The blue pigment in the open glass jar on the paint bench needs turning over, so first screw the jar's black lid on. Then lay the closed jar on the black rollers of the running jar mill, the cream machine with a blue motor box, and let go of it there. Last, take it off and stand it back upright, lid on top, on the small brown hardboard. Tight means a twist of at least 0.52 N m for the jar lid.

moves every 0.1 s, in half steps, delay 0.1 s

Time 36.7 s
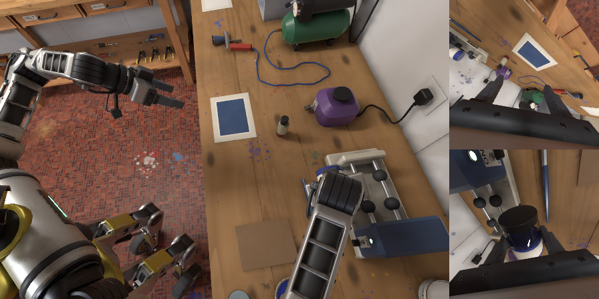C565 R554646286533590529407536491063e500608208 L454626350569571516454526585082e354608370

hold
hold
hold
hold
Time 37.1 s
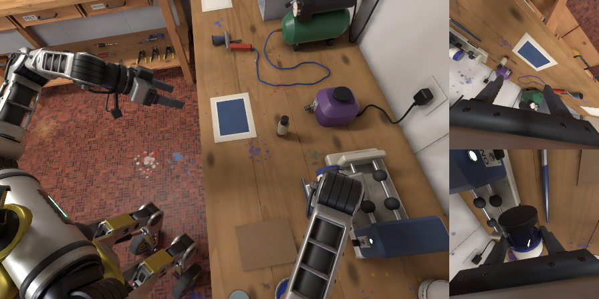C565 R554646286533590529407536491063e500608208 L454626350569571516454526585082e354608370

hold
hold
hold
hold
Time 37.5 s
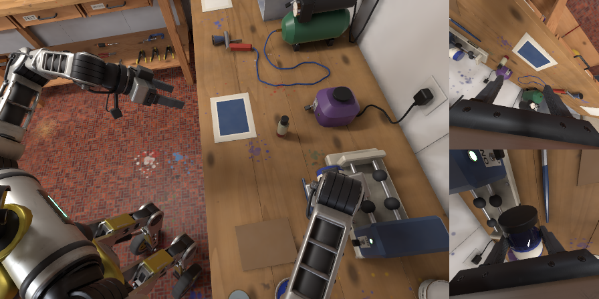C565 R554646286533590529407536491063e500608208 L454626350569571516454526585082e354608370

R512498500
R529498502502500498500
R551500504501500496500
R572500505501500494500
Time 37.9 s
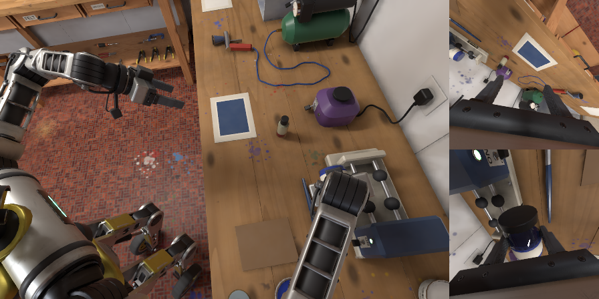C565 R555646286533590529407536491063e500608209 L454626350569571516454526585082e354608370

R584500505503500493500
R588502506503500491500
R580508506503500491500
R568514505501500494500
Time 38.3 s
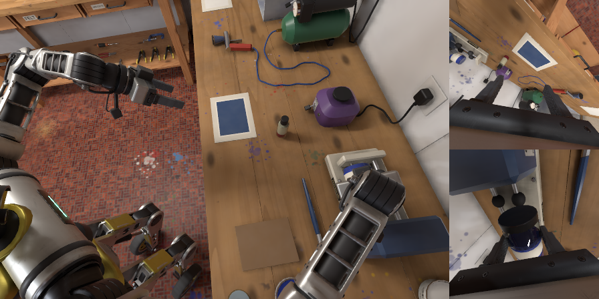C565 R573647287536588530409540492063e502608220 L454626349569571516454526585082e354608370

R553524504501500496500
R539528504501500496500
R524526500
R512522500
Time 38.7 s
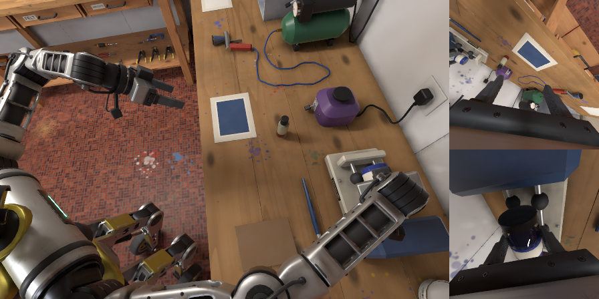C565 R584651287539587531410543492063e502611233 L454626350569571516454526585082e354608370

R506516501
R504512501
R504508501
hold
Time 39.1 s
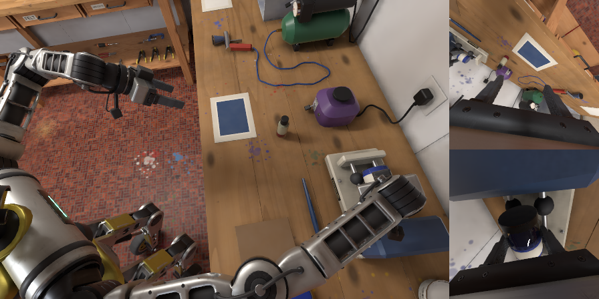C565 R587656287539586531410544492063e502613236 L454626350569571516454526585082e354608370

R500500500
R500500500500500500514
hold
hold
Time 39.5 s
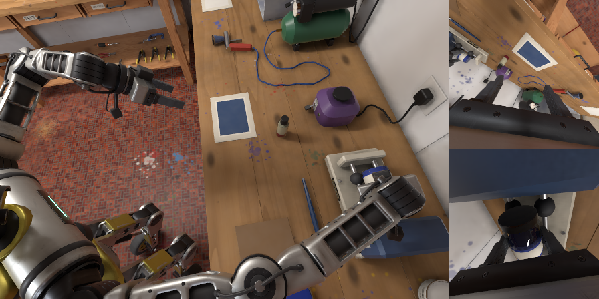C565 R588657287540586531411544492075e502613238 L454626350569571516454526585082e354608370

hold
hold
R498496498
R494490499
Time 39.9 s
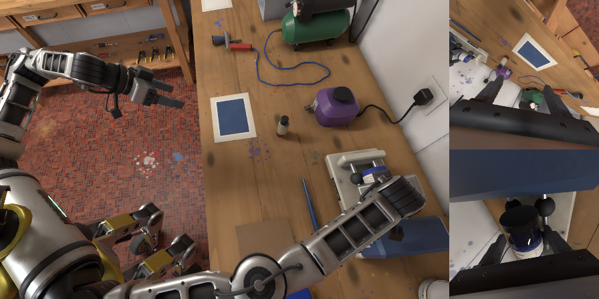C565 R588657287539586531411544492077e502613238 L454626350569571516454526585082e354608370

R488476498
R484466499504498499504
R482460499506496501500
R482462499508496501500
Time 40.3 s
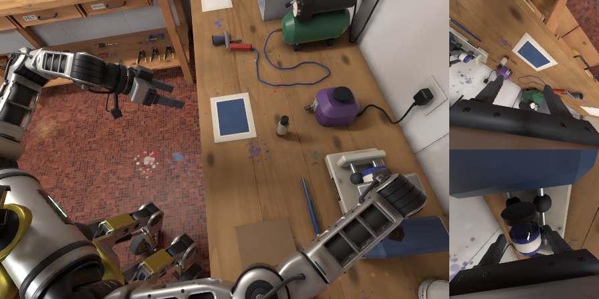C565 R586653287540586532411544492077e502611232 L454626350569571516454526585082e354608370

R486470500506496501500
R492480499504498501500
R496490501
hold
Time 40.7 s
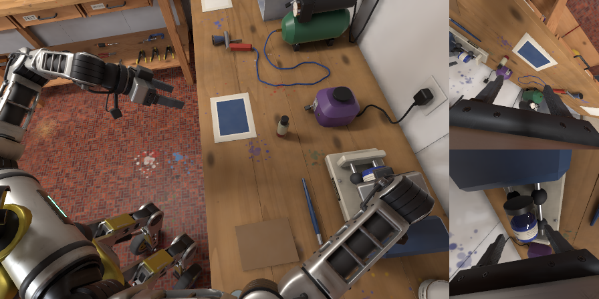C565 R582646287538585537411544492081e502609227 L454626350569571516454526585082e354608370

hold
hold
hold
hold
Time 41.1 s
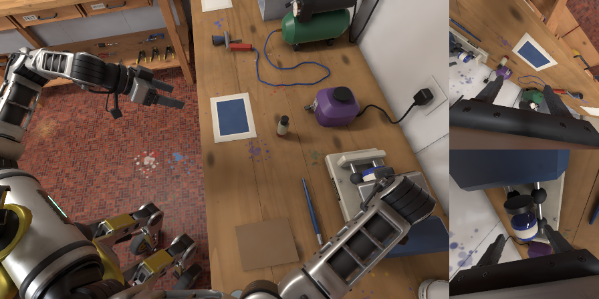C565 R582645287538585537411544492081e502609226 L454626350569571516454526585082e354608370

hold
hold
hold
hold
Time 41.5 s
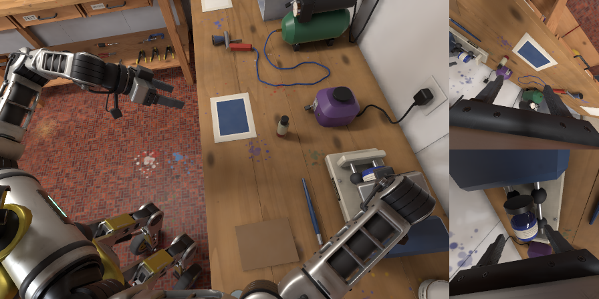C565 R582645287538585537410544492081e502609226 L454626350569571516454526585082e354608370

hold
hold
hold
hold
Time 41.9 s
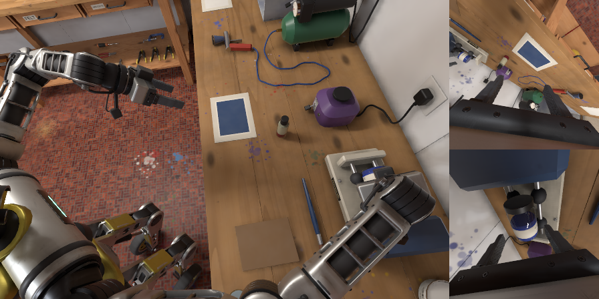C565 R582645287538585537410544492081e502609226 L454626350569571516454526585082e354608370

hold
hold
hold
hold
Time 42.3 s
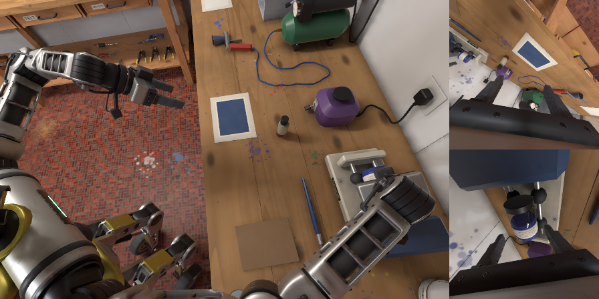C565 R582645287538585537410544492081e502609226 L454626350569571516454526585082e354608370

hold
hold
hold
hold
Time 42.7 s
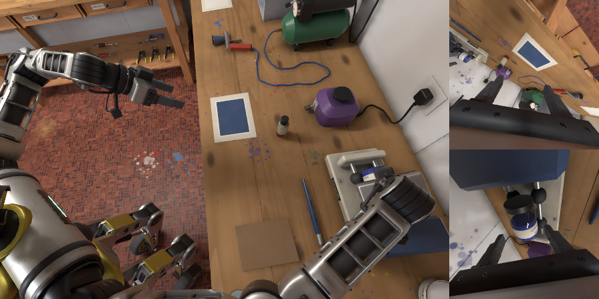C565 R582645287538585537410544492081e502609226 L454626350569571516454526585082e354608370

hold
hold
hold
hold
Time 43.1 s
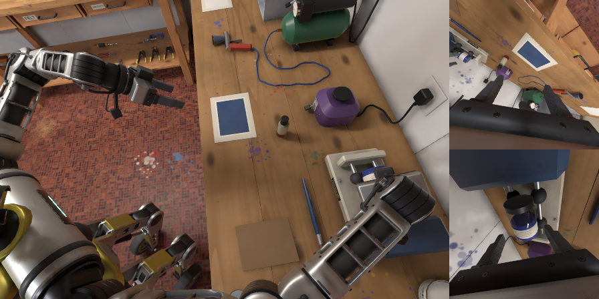C565 R582645287538585537410544492081e502609226 L454626350569571516454526585082e354608370

hold
R502508500
R508520501
R515534504
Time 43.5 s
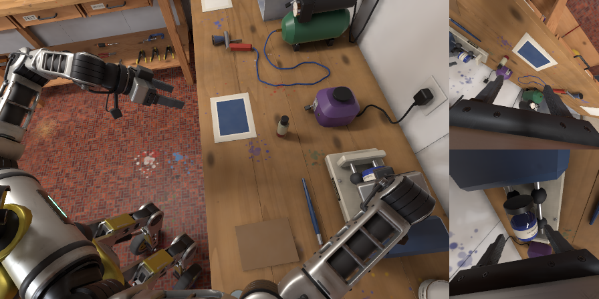C565 R582646287538585537410544492081e502609226 L454626350569571516454526585082e354608370

R519542503
R517540503
R514532502500500500497
R509520503
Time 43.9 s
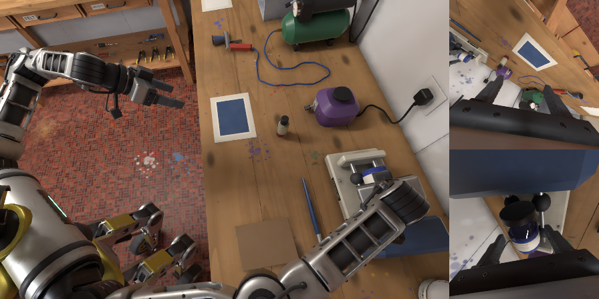C565 R586654288538585537410544492081e502613231 L454626350569571516454526585082e354608370

R506512499
hold
R502502500500500500460
R500500500500500500460
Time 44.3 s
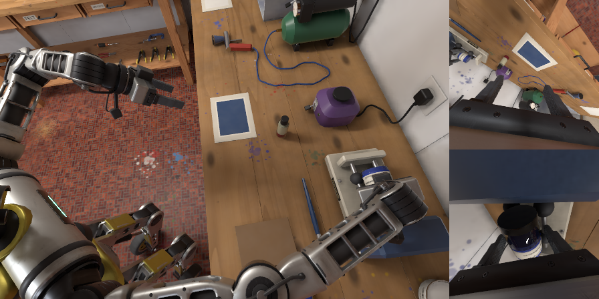C565 R587657288538585537410544492078e502614234 L454626350569571516454526585082e354608370

R498500500500500500490
R498500500500500500490
R498498500500500500490
R496490501
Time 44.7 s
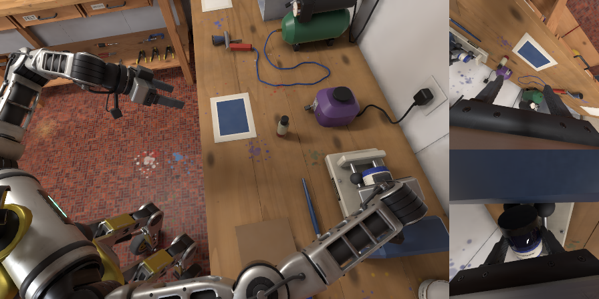C565 R587657288538585537411544492063e502614234 L454626350569571516454526585082e354608370

R492480499
R484460499
R479446497502496498500
R473444498501490492500
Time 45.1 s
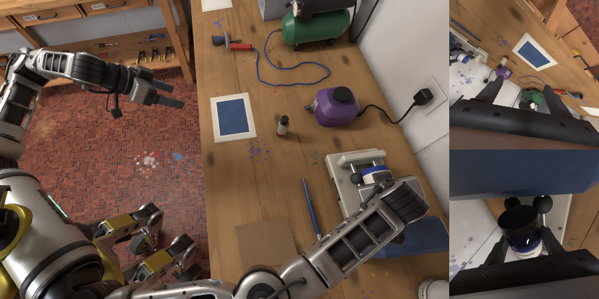C565 R586653288538585537411544492063e502612231 L454626350569571516454526585082e354608370

R469450497498484488500
R465462495497478482500
R463470496497472478500
R461480498496464472500
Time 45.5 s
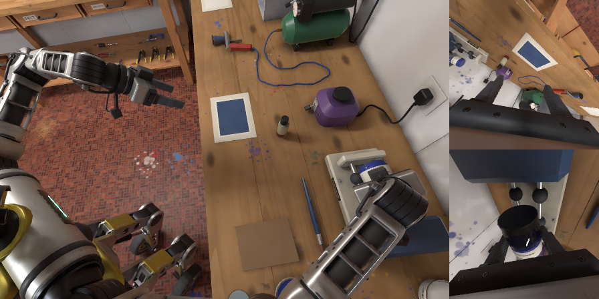C565 R579643287541582540416551481063e502609219 L454626350569571516454526585082e354608370

R459482498495460470500
R457484497495460468500
R457484497495460468500
R457486497495460468500
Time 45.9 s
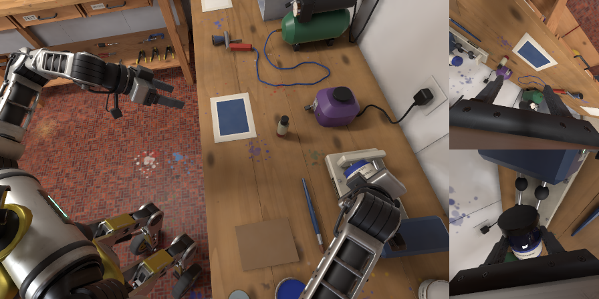C565 R572640287545575548434564461063e500611205 L454626350569571516454526585082e354608370

R457486499495460468500
R457486499495460468500
R455484497495460470500
R455486495495460470500
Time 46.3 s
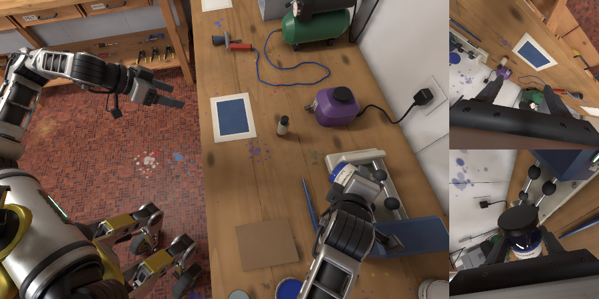C565 R563637286547566558466574443063e496613195 L454626350569571516454526585082e354608370

R455486495495460468500
R455488495495460466500
R454492493495462466500
R456498489495462466500
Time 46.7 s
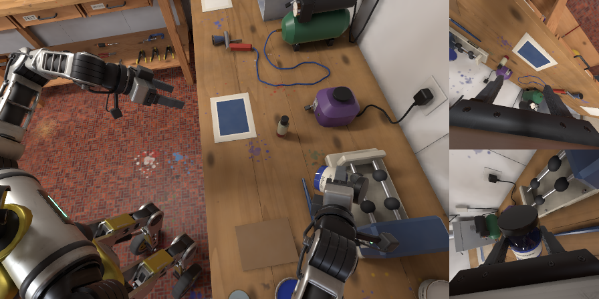C565 R552634285541558570507575434063e491615187 L454626350569571516454526585082e354608370

R455500487497462466500
R455504483497464466500
R454508481496464464500
R454512477496466464500e468514463 Le500498500
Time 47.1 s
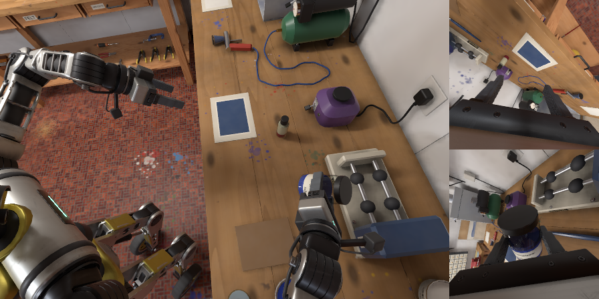C565 R543634283535552578539568437063e486616179 L454626350569571516454526585082e354608370

R455516475498466462500e464516463
R455520473498466462500e462518464
R455524469498466462500
R454526467500468460500
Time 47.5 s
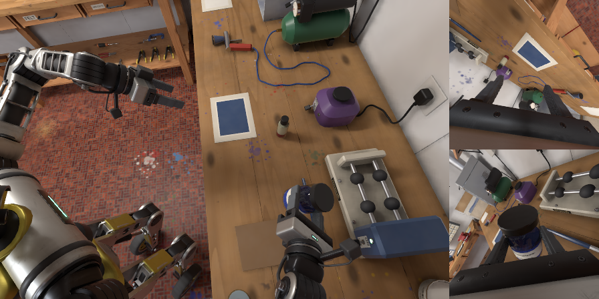C565 R532638278527545585573549452063e478619171 L454626350569571516454526585082e353607370

R456530464499470458500
R458536462500470460500
R460542462500472462500
R464546467501476467500e454548481
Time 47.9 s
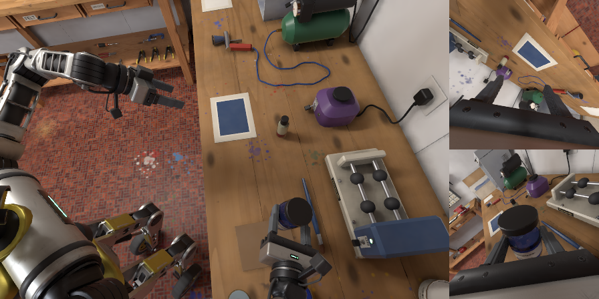C565 R523645270519538590592524470063e468625163 L454626350569571516454526585082e353607370

R469550472502480471500e460554490
R478552479501484480500
R485550484500490486500
R493538491501494492500
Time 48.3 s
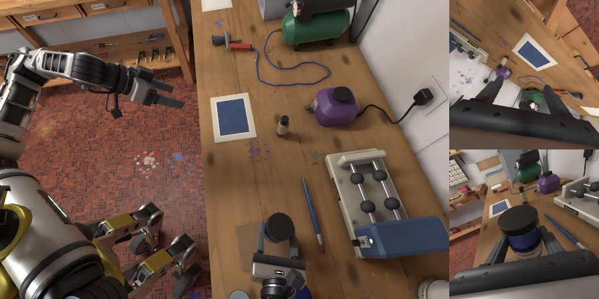C565 R516655264513534593599504485063e459635161 L454626350569571516454526585082e353607370

R495526497
hold
hold
R500498500
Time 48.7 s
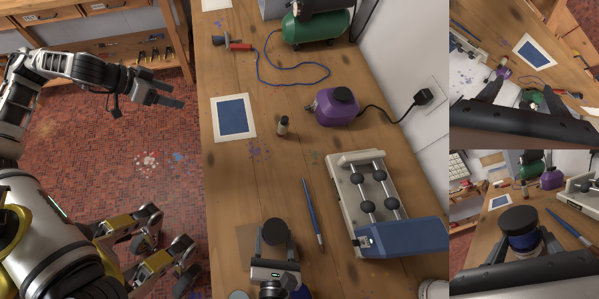C565 R515662263512534593599500487063e458638161 L454626350569571516454526585082e353607370

hold
hold
hold
hold
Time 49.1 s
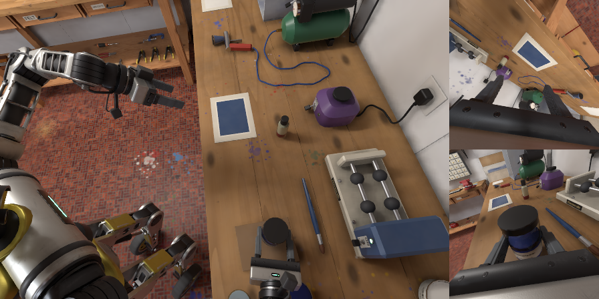C565 R515662263512534593599500487063e458638161 L454626350569571516454526585082e353607370

hold
hold
hold
hold
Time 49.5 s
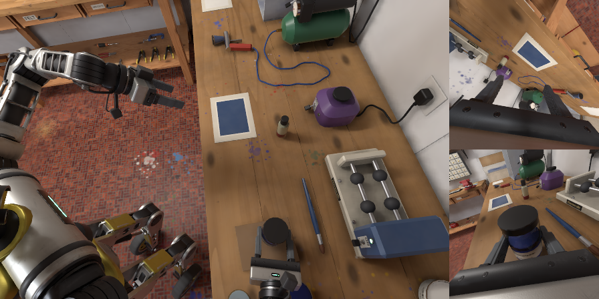C565 R515661263512534593599500487063e458638161 L454626350569571516454526585082e353607370

hold
hold
hold
hold
